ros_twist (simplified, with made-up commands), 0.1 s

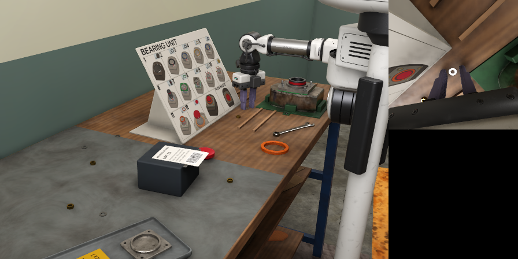R 768 -211 862, 0 0 -100, -12 -99 0, 26. Base. Camera -245 845 1360, 72 -58 -38, -62 -78 0

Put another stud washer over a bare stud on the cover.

twist: {linear: {x: -0.001, y: 0.001, z: -0.010}, angular: {x: 0.00, y: 0.00, z: 0.00}}
gripper: {position: 0.026}
cmd_vel: {linear: {x: 0.000, y: 0.000}, angular: {z: 0.00}}
